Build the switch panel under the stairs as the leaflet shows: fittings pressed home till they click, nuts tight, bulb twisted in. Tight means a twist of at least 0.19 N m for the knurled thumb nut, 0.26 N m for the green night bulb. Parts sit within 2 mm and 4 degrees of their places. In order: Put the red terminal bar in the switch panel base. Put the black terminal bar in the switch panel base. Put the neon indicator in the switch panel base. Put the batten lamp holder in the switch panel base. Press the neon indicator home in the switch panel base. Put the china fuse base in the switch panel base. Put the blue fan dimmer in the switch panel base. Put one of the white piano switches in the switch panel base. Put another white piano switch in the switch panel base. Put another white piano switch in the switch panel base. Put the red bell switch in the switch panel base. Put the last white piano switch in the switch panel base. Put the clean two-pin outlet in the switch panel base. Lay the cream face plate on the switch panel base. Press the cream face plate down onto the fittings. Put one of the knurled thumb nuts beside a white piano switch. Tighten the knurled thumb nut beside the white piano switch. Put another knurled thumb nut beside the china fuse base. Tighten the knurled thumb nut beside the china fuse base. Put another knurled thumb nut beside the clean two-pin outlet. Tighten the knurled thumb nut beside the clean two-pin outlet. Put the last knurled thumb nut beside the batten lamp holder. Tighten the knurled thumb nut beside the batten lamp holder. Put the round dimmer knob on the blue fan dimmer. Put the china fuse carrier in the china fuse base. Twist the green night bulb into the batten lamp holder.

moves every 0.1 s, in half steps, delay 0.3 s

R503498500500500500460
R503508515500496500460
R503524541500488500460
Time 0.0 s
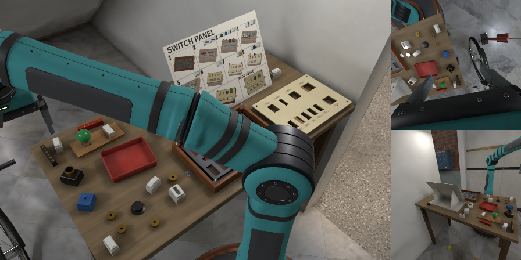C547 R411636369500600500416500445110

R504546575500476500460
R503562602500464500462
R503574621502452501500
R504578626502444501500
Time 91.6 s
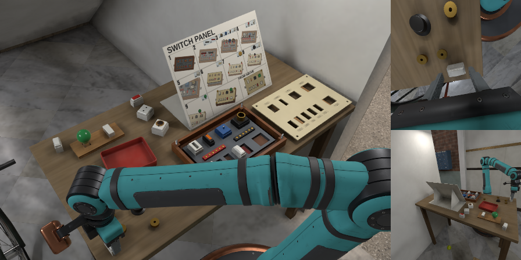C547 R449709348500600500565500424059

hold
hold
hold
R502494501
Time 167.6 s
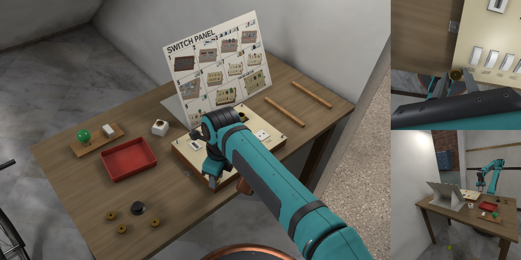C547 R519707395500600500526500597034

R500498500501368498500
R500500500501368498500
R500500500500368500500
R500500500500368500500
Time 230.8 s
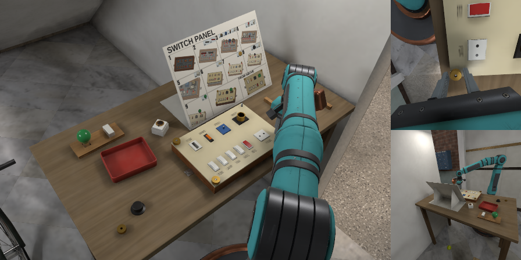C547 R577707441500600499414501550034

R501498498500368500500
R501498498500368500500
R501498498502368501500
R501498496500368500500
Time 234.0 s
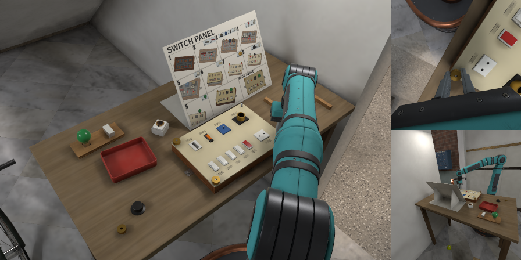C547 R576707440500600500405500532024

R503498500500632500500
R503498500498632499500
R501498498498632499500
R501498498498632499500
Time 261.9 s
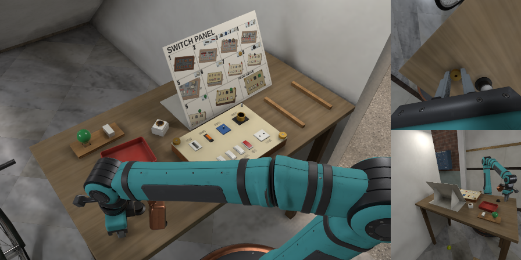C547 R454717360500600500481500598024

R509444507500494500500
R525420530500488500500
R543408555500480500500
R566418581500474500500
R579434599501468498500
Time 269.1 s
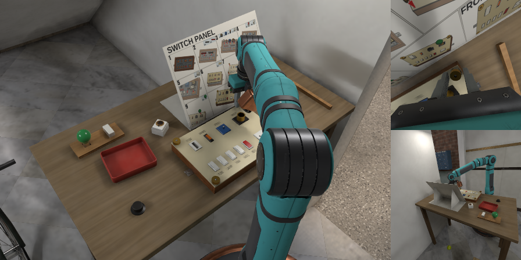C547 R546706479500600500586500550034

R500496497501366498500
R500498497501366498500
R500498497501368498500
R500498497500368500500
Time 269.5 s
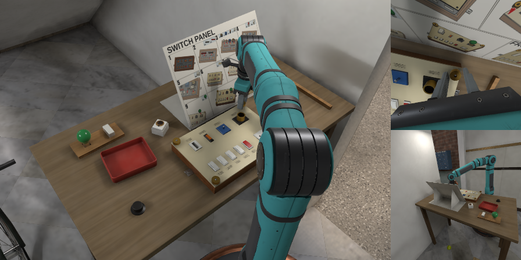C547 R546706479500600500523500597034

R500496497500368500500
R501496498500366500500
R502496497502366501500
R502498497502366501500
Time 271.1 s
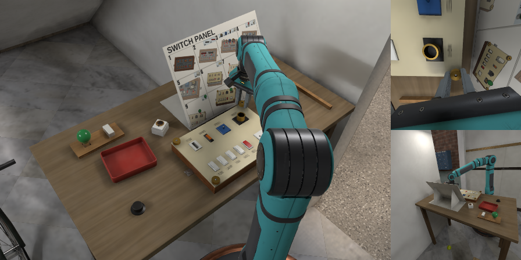C547 R546706479500600500435500576024

R500498497500632500500
R498498499500634500500
R500498500499634502500
R500498500500634503500
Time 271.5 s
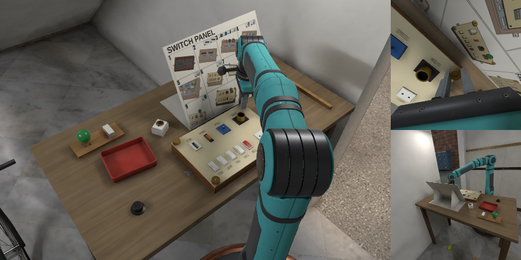C547 R546706478500600500510500600024

R500498500502632501500
R500498500502628501500
R500498500502592501500
R500498500502548501500
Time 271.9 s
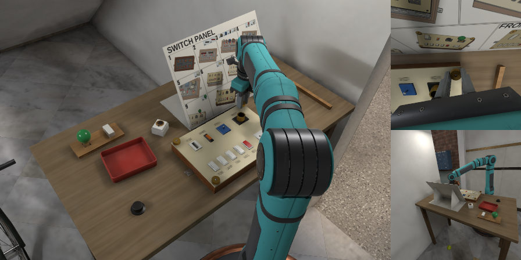C547 R546706478500600500579500561024

hold
hold
hold
R500498497500500500500
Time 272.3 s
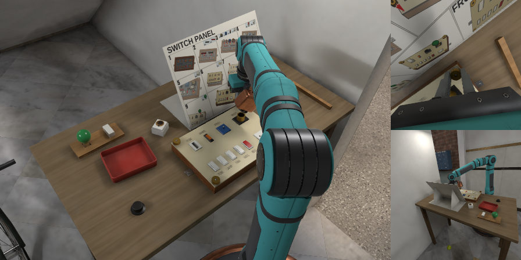C547 R546706478500600500597500525024

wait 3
R501498498502454501514
R500496500500408500510
R500496500500376500500
R500496500500368500500
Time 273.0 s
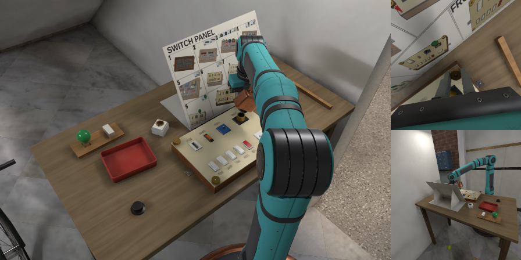C547 R546706478500600500596500529031

R500498497500368500500
R501498496501366498500
R501498496501366498500
R500496497501366498500
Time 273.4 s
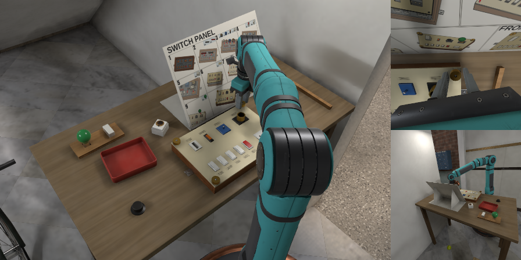C547 R546706479500600500547500588034

R501496498500368500500
R501498498500368500500
R500498497500368500500
R500498497502368501500
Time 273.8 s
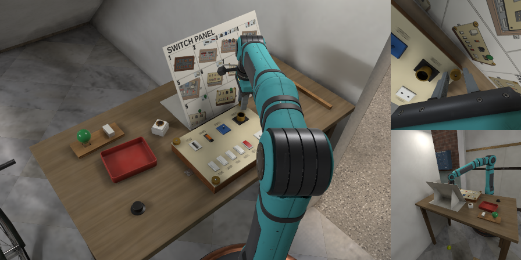C547 R546706479500600500468500595034

R500496497502366501500
R502496497502366501500
R500496497500384500500
R500498497500426500500
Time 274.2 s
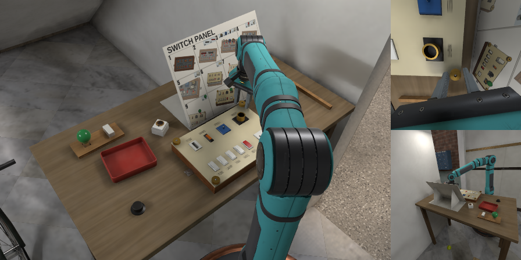C547 R546706479500600500409500542034

R500498497500484500481
R501498498502550501500
R501498498502600501500
R501498498500626500500
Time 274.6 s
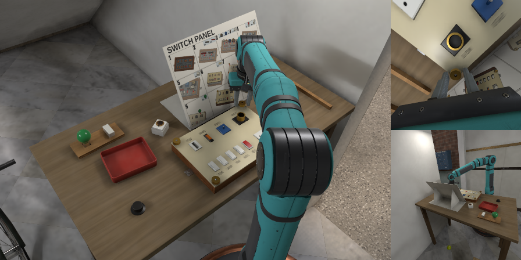C547 R546706479500600499400500492032

R500498497500632500500
R500498497500634500500
R500498497500634500500
R500498497500634500500
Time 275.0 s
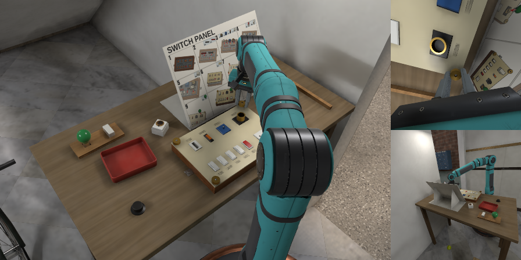C547 R546706479500600500417500555024

R500498497500632500500
R500498497500632500500
R498498499500632500500
R498498499500634500500
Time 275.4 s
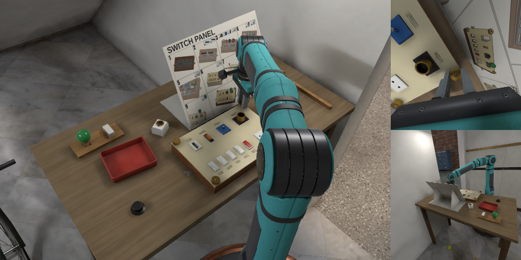C547 R546706479500600500484500599024

R500498500500634500500
R500498500502634501500
R500498500502632501500
R500498500502604501500
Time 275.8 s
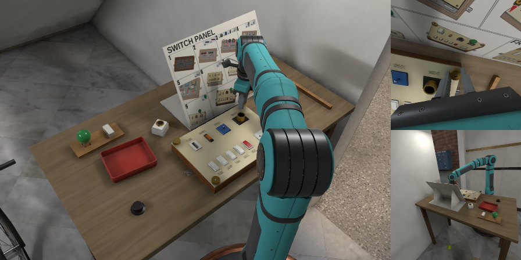C547 R546706478500600500552500585024

R500498500502560501514
R500498500502494501510
R501498498500432500500
R500496497500390500500
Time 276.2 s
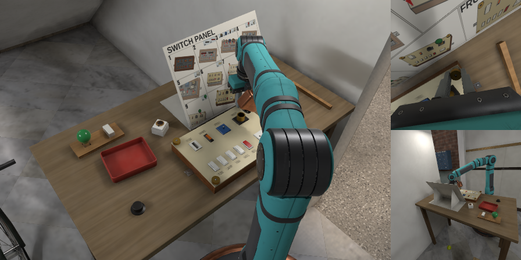C547 R546707478500600500597500526034

R500496497500372500500
R500496497500368500500
R500498497500366500500
R500498497500366500500
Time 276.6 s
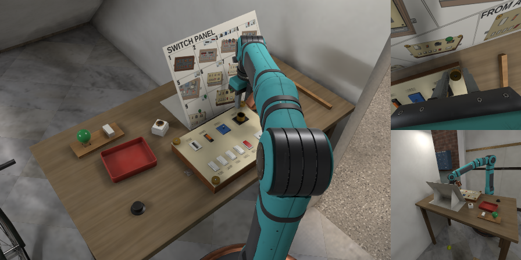C547 R546707479500600500570500571034

R500498497501366498500
R501496498503368500500
R501496496503368500500
R502496497500368500500
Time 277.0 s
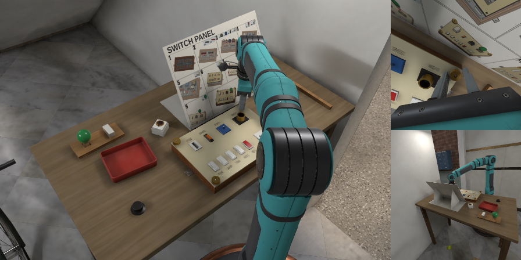C547 R546707479500600499496501600034

R500498497500366500500
R501498498500366500500
R500498497502368501500
R500498497502372501500
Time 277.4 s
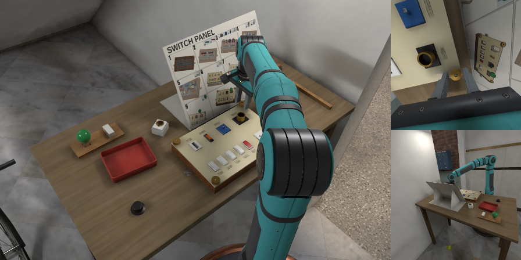C547 R546706479500600500425500566034

R500498497502408501500
R501496498501456498481
R501496498500526500500
R500496497500582500500
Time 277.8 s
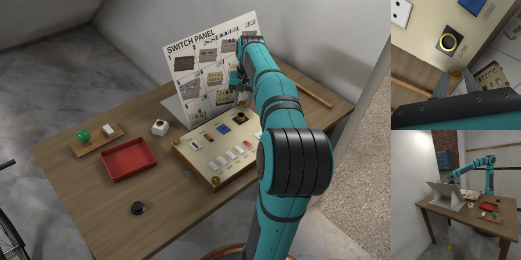C547 R546707479500600500400500496034

R500498497500618500500
R500498497500632500500
R500498497500634500500
R500498497500634500500
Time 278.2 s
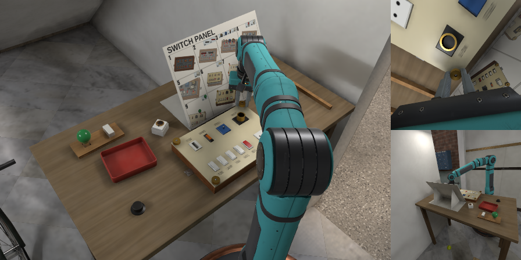C547 R546707479500600500404500530024

R500498497500634500500
R500498497500634500500
R500498497500632500500
R498498499500632500500
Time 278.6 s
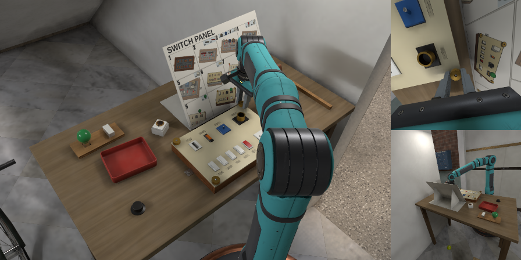C547 R546707479500600500457500590024

R498498499500632500500
R498498499502634501500
R498498499502634501500
R500498500502634501500
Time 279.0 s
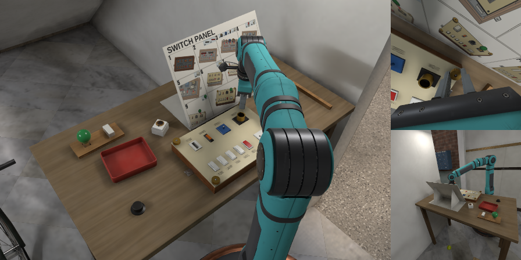C547 R546707478500600500536500593024

R500498500502620501500
R500498500502578501500
R500498500502536501500
hold
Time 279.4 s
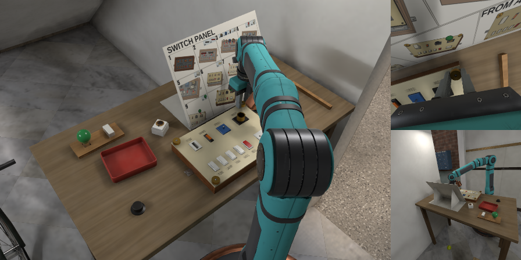C547 R546707478500600500592500539024

hold
hold
R500498497500500500500
hold
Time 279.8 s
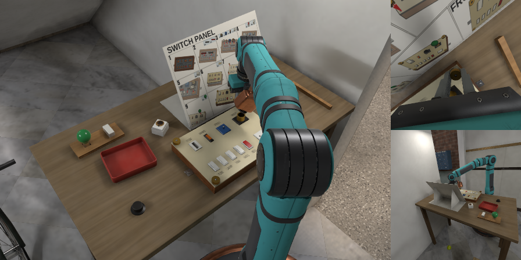C547 R546707478500600500597500523024

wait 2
R501498498500458500515
R500498500500416500510
R500496500500382500500
R500496500500372500500
R501496498500368500500
R500498497500368500500
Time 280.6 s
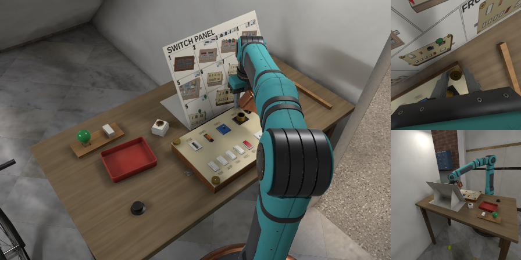C547 R546707479500600500586500551034

R500498497501368498500
R500498497501368498500
R501496496501366498500
R500496497500366500500
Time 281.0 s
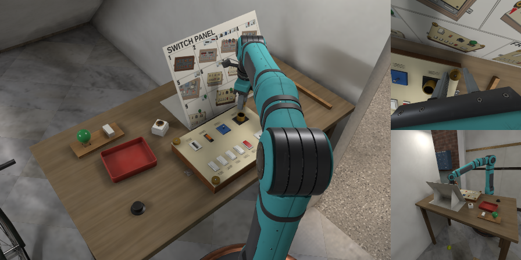C547 R546707479500600500523501597034

R500496497500366500500
R501498498502368501500
R502498497502368501500
R501498496502368501500
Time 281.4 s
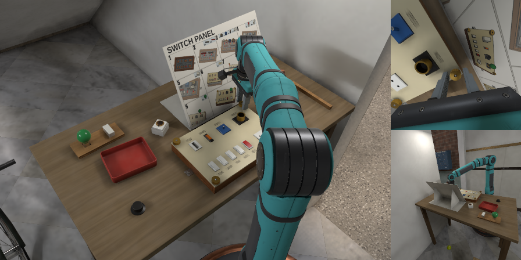C547 R546707479500600500444501583034

R500498497500378500500
R500498497500416500500
R501496498500470500481
R501496498502538501500
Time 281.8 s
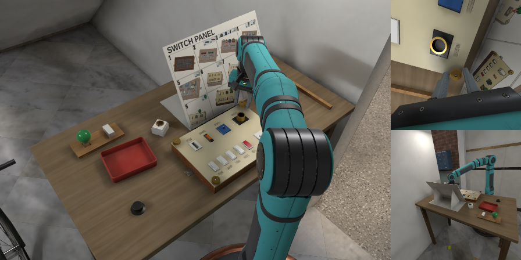C547 R546707479500600500401500517034

R500496497502592501500
R501496498500622500500
R501496498500632500500
R501498498500634500500
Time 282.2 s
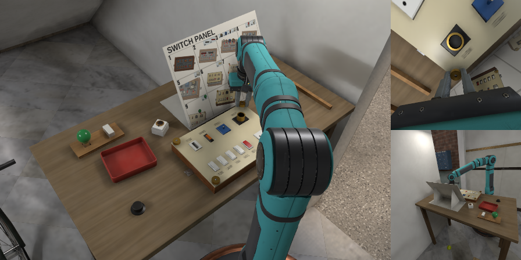C547 R546707479500600500400500498024

R500498497500634500500
R500498497500632500500
R500498497500632500500
R500498497500632500500
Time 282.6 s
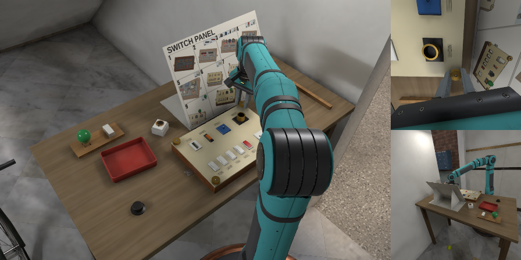C547 R546707479500600500435500576024

R501498498500634500500
R501498498500634500500
R500498500500634500500
R500498500500632500500
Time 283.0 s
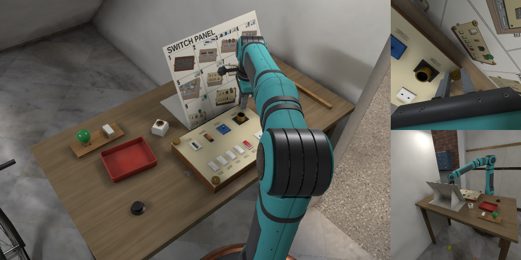C547 R546707478500600500510500600024

R500498500500632500500
R500498500502612501500
R500498500502570501500
R500498500502510501514
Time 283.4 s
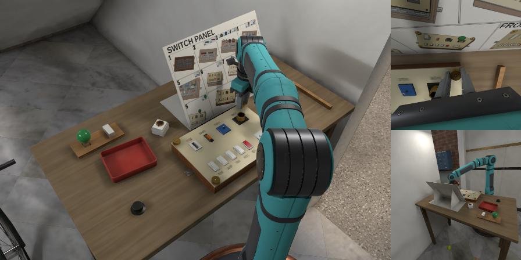C547 R546707478500600500579500561024

R500498500502444501510
R500498500500398500500
R500496497500374500500
R501496496500368500500
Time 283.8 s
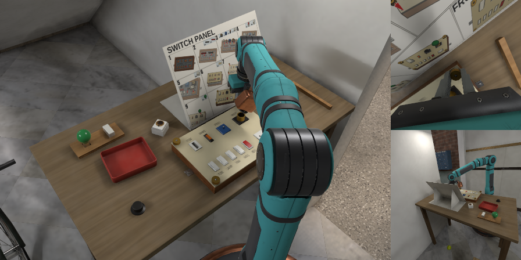C547 R546707479500600500595500530035

R501496496500366500500
R500498497501366498500
R500498497501366498500
R500498497503366500500
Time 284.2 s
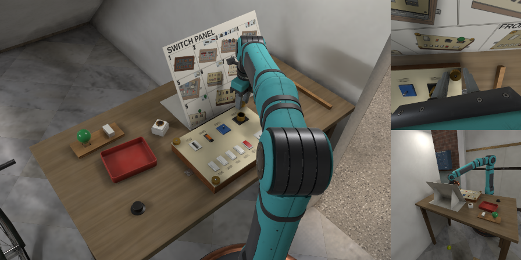C547 R546707479500600500558500581034

R501496498502368501500
R501496498500368500500
R501496498500368500500
R500498497501366498500
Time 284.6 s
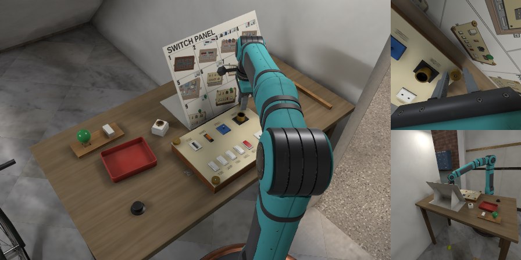C547 R546707479500600500470500595034

R501498496502366501500
R501498496502368501500
R500496497500400500500
R500496497500446500481
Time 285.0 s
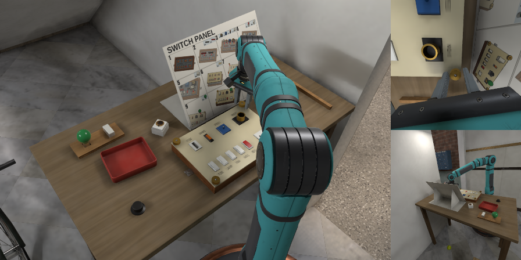C547 R546707479500600500415500553034

R500498497500512500500
R501498498502572501500
R501498498502614501500
R501498498500630500500
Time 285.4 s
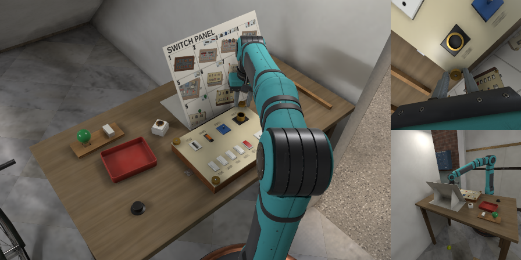C547 R546707479500600500400500491024

R501498498500634500500
R501498498500632500500
R500498497500634500500
R500498497500634500500
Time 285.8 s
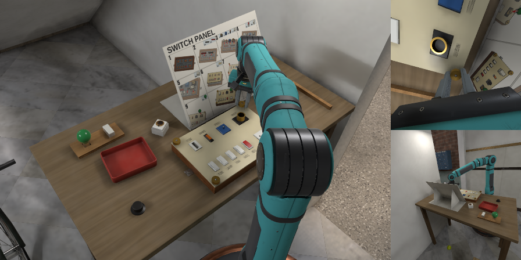C547 R546707479500600500416500554024

R500498497500634500500
R501498498500632500500
R501498498500632500500
R500498500500632500500
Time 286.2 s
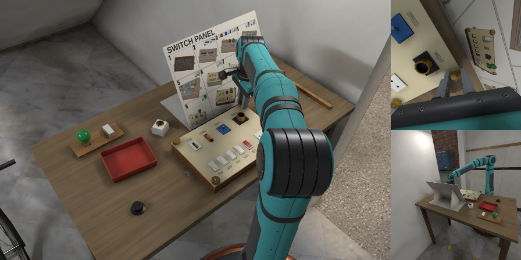C547 R546707478500600500482500598024

R500498500500634500500
R500498500500634500500
R500498500502626501500
R500498500502588501500
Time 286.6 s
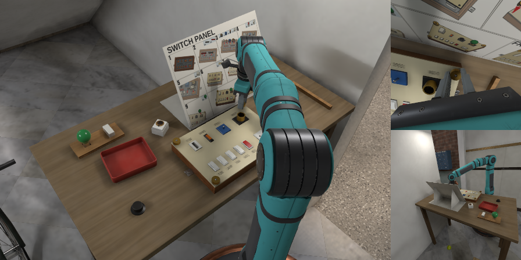C547 R546707478500600500559500581024

hold
hold
hold
hold
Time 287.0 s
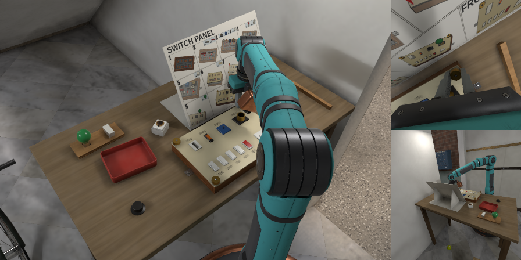C547 R546707478500600500596500526024

R500498497500500500500
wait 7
R500498497500494500515
R501498498502460501510
R500498500502422501500
